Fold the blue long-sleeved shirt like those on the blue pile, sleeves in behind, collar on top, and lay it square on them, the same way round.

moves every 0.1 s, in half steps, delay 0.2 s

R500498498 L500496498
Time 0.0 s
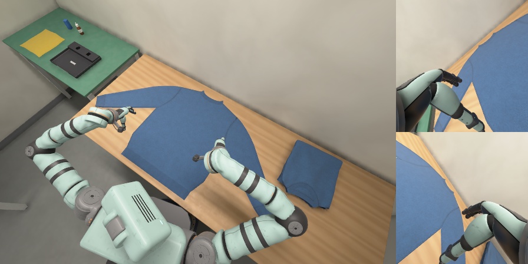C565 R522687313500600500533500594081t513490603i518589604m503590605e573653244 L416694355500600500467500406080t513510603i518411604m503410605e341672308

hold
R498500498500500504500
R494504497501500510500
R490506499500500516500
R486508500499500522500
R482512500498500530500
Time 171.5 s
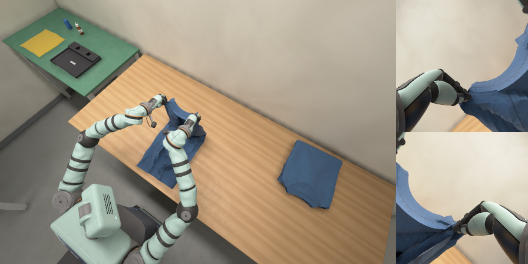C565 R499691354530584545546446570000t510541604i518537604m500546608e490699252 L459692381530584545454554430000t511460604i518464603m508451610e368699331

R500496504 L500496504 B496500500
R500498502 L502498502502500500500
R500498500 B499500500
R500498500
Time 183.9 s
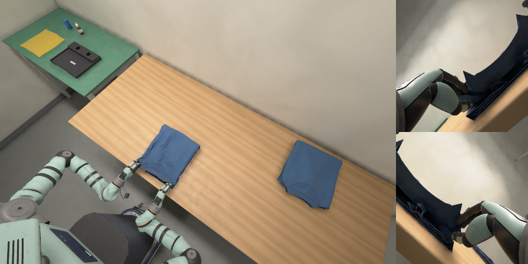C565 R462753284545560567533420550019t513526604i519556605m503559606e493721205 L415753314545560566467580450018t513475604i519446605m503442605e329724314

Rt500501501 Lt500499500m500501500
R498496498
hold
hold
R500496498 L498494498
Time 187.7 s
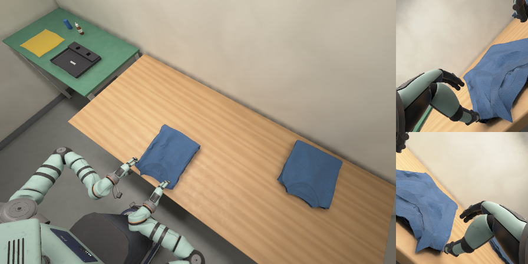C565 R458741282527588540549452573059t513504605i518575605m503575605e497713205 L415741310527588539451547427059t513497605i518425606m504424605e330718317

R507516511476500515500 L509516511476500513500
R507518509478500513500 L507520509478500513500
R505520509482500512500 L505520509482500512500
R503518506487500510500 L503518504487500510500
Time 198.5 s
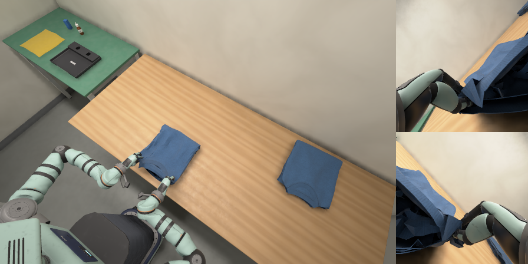C565 R466741292529586543548449571000t512529604i518539604m503541606e497712206 L422741322529586543452552429001t513471604i518457606m503457607e330716318

R507462509502502498500e505478509 L505462511502500498500
R508456513504500498500e505472511 L508456513504500497500
R510452515504500497500e505472509 L510452517504500497500
R512452518504500497500 L510450519504500497500
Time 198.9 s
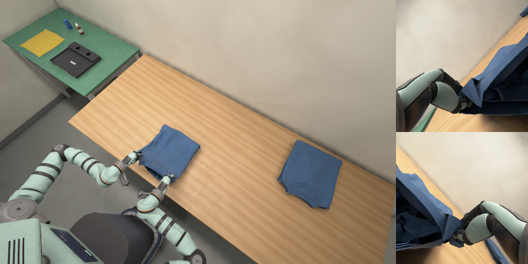C565 R468735294530585544547447570000t512529604i518539604m503541606e498709207 L423735324530585544453553430001t513471604i518457606m503457607e331713319

R512452518504500497500 L510450519504498497500
R512452518504500497500 L512454520504500497500e511470509
R512454520504500498500 L513454522504500497500
R513454522504500497500 L513454524504500497500
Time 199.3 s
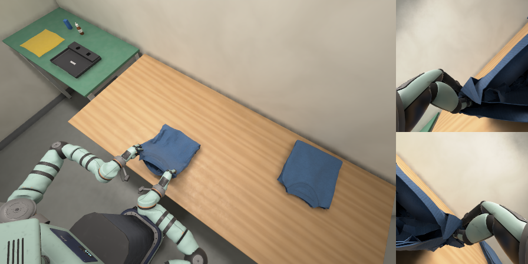C565 R470725299532583547546444569000t512529604i518539604m503541606e499703209 L426725328531583547454556431001t513471604i518457606m503457607e332708321

R515456522504500497500e501472510 L513454524506500497500
R515456524506500497500 L513456526506500497500
R517456526506500497500 L515458526504500497500
R517458528504500497500 L517458528504500497500
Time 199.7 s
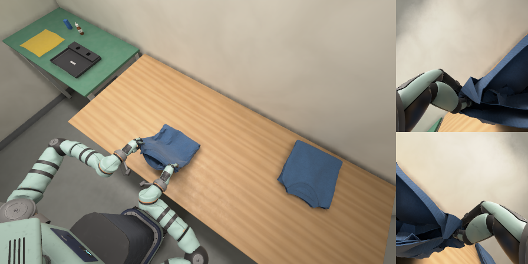C565 R474716304533581549545441567000t512530604i518539604m503541606e499698211 L430715334533580549455560433001t513471604i518457606m503457607e334702323

R519460528504500497500 L516460530504500497500
R518462530506500497500 L516462530506500497500e510474503
R518464530506500497500 L516464530506500497500
R518466530504500497500 L518466532504500497500
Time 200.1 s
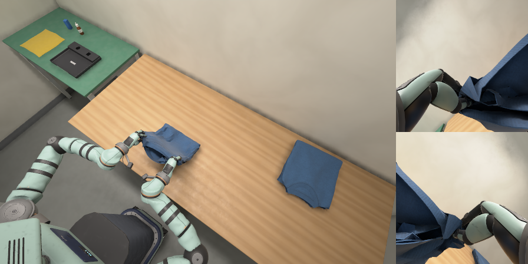C565 R478708310535578551544438565000t512530604i518539604m503541606e499694214 L433708340535578551456562435001t513471604i518457606m503457607e336697323

R518470532504498497500e494482517 L520468533504500497500
R520472535506498497500e494482517 L520472535504500497500
R522472537506500497500 L520472537505500495500
R522470537504500497500 L520472537507500495500
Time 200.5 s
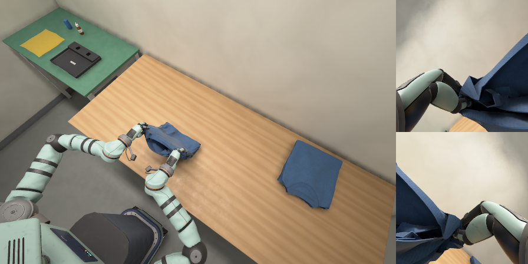C565 R483700319536575554542434563000t512530604i518539604m503541606e498690217 L438700349536576555458566437001t513471604i518457606m503457607e339693324

R520470535504500497500 L520470535506500497500
R520470535506500497500 L520470535504500497500e523480497
R520470533506500497500 L520468535504500497500
R518470530504500497500 L518468530504502497500
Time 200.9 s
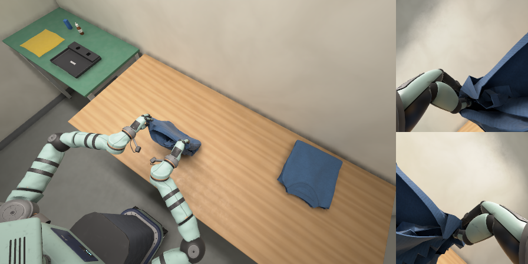C565 R487695326538573557541432561000t512530604i518539604m503541606e496687221 L443695357538573557460568439001t513471604i518457606m503457607e343690324

R515474526504500497500 L515474526504502497500
R510478519 L510478519
R506482513 L506482513504500498500
R503488504502500498500 L502488504
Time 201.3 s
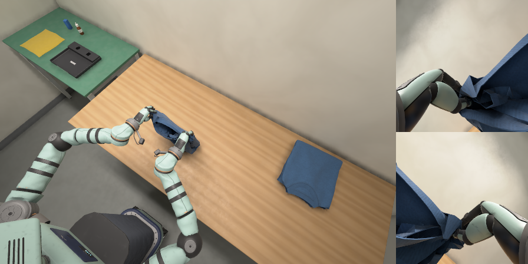C565 R492689335540570559539429558000t512530604i518539604m503541606e493685226 L448689365540570559461571442001t513471604i518457606m503457607e347686323

L498494498
Li496528483
hold
hold
